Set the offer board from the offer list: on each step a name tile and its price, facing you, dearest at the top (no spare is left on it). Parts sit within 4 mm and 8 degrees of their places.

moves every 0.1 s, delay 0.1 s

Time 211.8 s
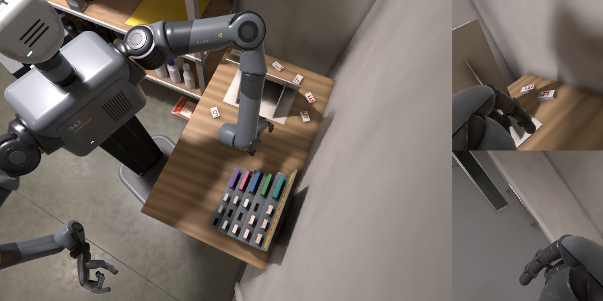C571 R403757222594521472474487404023t516519623i526574625m506544575r487540567e334675242 L543760358529596503434522428027t517484624i526425625m506456574r487459567e516651391

L547509529514510509500t500501500i500497500m500500501e499507515
L548509528512510510500r500500501e499507513
L548508528510510510500
L547507526508509510500
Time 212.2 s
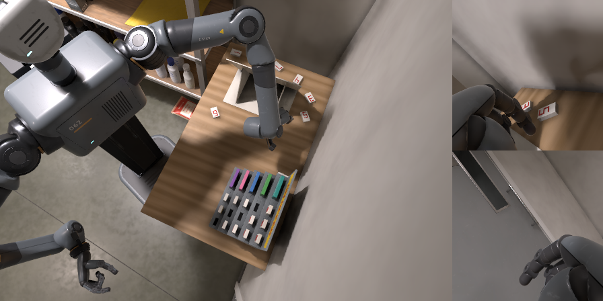C571 R403757222594521472474487404023t516519623i526574625m506544575r487540567e334675242 L562764371517597520422526444025t517483623i526426625m506456575r487460567e516654397

L543506523506507510500i500499500
L538506518504506510500
L534506515503505509500
L529506513502504508500
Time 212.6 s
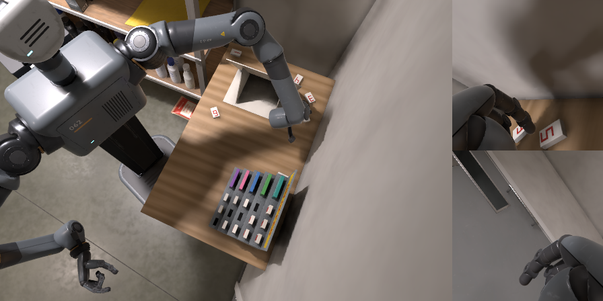C571 R403757222594521472474487404023t516519623i526574625m506544575r487540567e334675242 L581767382505596528413518455026t517483624i526425625m506456575r487460567e516657398

L523507510501503506500
L517509507500502504500
L511509506500501503500
L505506503
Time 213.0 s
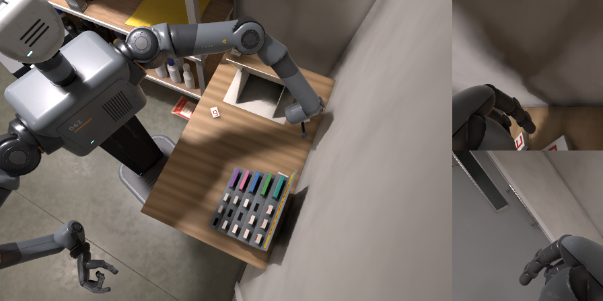C571 R403757222594521472474487404023t516519623i526574625m506544575r487540567e334675242 L591770387497595531409510459026t517483624i526425625m506456575r487460567e516664396

hold
hold
hold
L499508500
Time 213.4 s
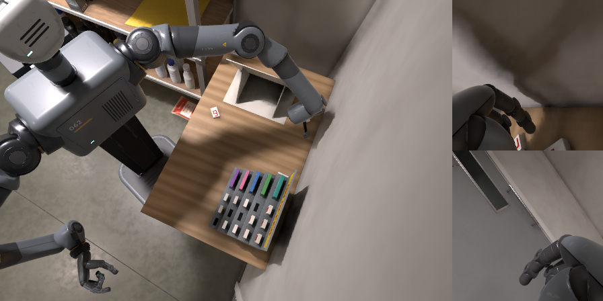C571 R403757222594521472474487404023t516519623i526574625m506544575r487540567e334675242 L592772387496595531409509460026t517483624i526425625m506456575r487460567e517666395

L498516501
L498519502499501501500
L499515503
L499510501500500500500
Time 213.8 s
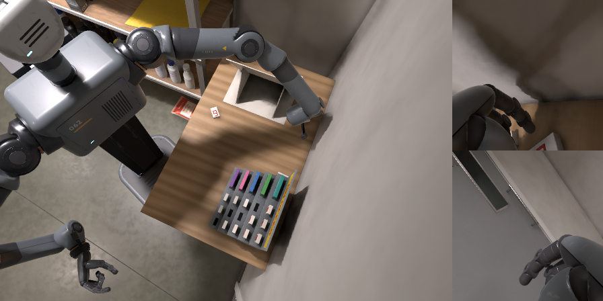C571 R403757222594521472474487404023t516519623i526574625m506544575r487540567e334675242 L592777388496595530409508460026t517483624i526425625m506456575r487460567e517669394

L499505501t500497500i500502500
L500502500t500491500i499508500
L500501500t500488500i499511500
L500501500t501495499i500504499m500500499
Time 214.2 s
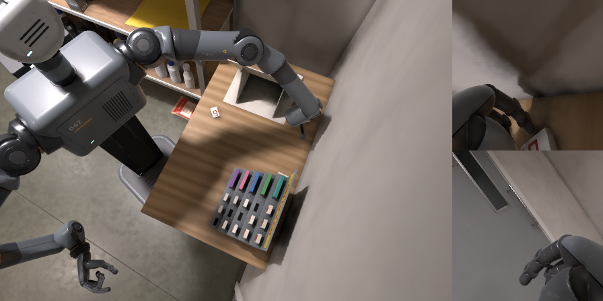C571 R403757222594521472474487404023t516519623i526574625m506544575r487540567e334675242 L592780388496595530409508460022t517480624i526427625m506456575r487460567e516672393

Lt501489498i499510498m500500497r500500497
L500497500t502483495i499515495
L500493500t502483495i499516495m500500497r500500497
L500487500t503483496i499517495m500500497r500500497
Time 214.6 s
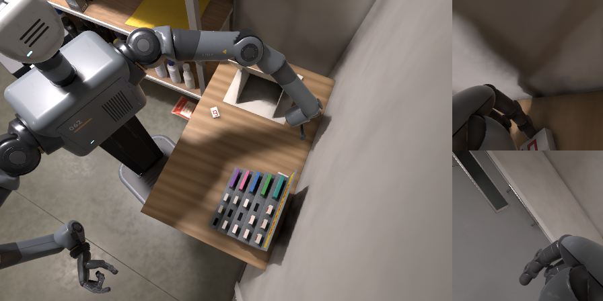C571 R403757222594521472474487404023t516519623i526574625m506544575r487540567e334675242 L591780388495595530409508460013t516474623i525433624m506456573r487460564e516671393

L500484500t503486497i499514496m500500497r500500497
L500488501t502492499i499509498m500500497r500500497
Lt503494499i500507498m500500497r500500497
Lm500500497
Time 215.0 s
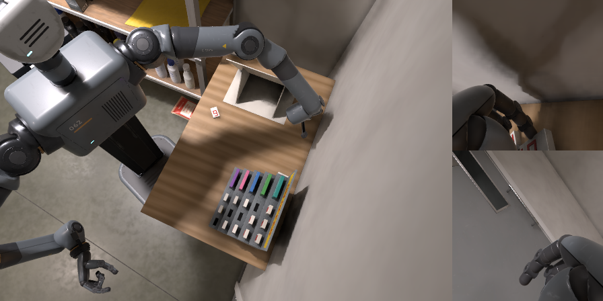C571 R403757222594521472474487404023t516519623i526574625m506544575r487540567e334675242 L591774388496595530409508460012t515473623i525433625m506456569r487460561e517667395

Lm500500497r500499497
L499499498m500500497
L493493493499501499500
L485487487t501492498m500499498r500499499
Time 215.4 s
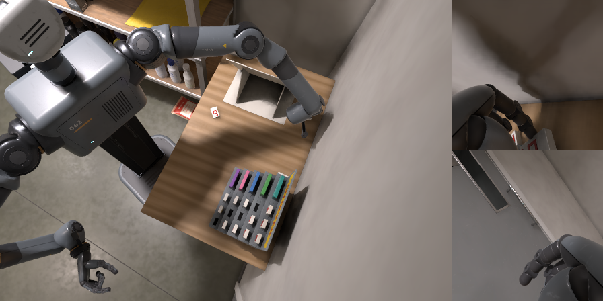C571 R403757222594521472474487404023t516519623i526574625m506544575r487540567e334675242 L591774388495595530409508460013t517474623i525433624m506456565r487459558e517667395

L475486479499501499500
L466489473499502499500t501491498r500499499
L457492468498502500500t501490498i499510498e499482500
L451493467497502502500t502488497i499511497e498482501
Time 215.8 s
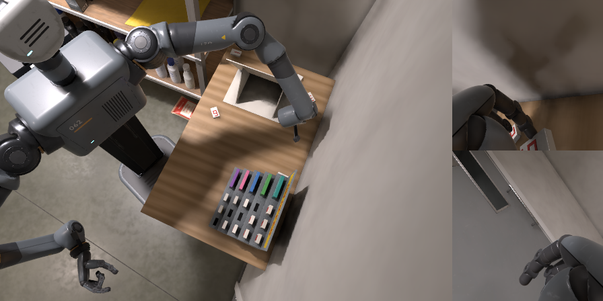C571 R403757222594521472474487404023t516519623i526574625m506544575r487540567e334675242 L581769380498596528408509462014t516474623i525433624m506455563r486458557e516659398

L446494472497503504500t503486496i499513496
L442495477496504505500t503484496i499515495
L439501480497505503500t503483496i498517495
L438506481499505501500
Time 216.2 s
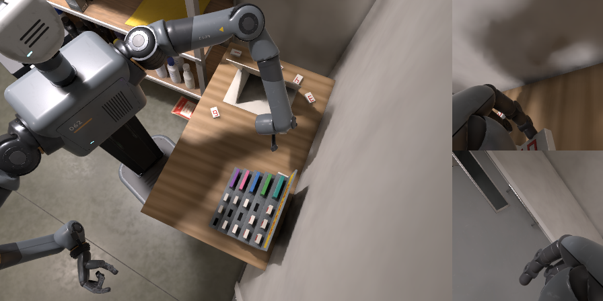C571 R403757222594521472474487404023t516519623i526574625m506544575r487540567e334675242 L559767367495597523406504466013t516473623i525433624m506455563r486457556e515652400

L439510480501505499500
L443511478503505497500
L448511479504504497500t504486496i499514495e506514462
L452511481504503498500t503492498i499508497
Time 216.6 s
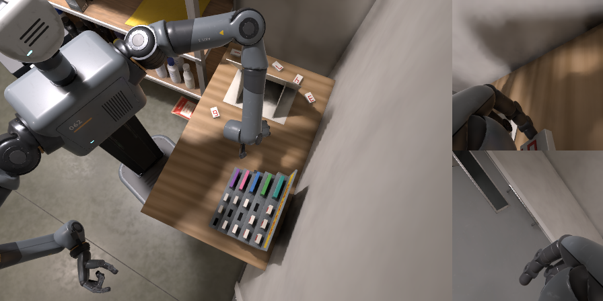C571 R403757222594521472474487404023t516519623i526574625m506544575r487540567e334675242 L533770359499597524404506474012t515473623i525434625m506455563r486457556e516654393

L459510484503503499500t503493499i499507498
L465510487503502499500
L474512491503501499500t503491498i499509498
L483514493502501500500t502492498i499507498
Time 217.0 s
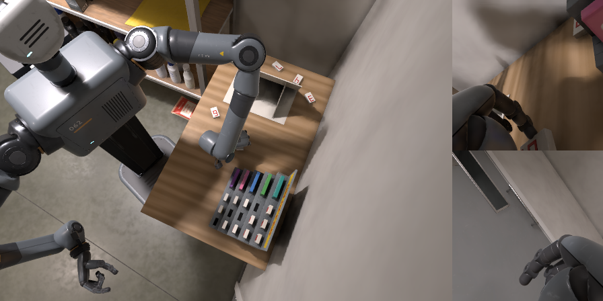C571 R403757222594521472474487404023t516519623i526574625m506544575r487540567e334675242 L515775352503596529403510478014t516474624i525433624m506455563r486457556e517662378

L492514496
L498512499
hold
hold
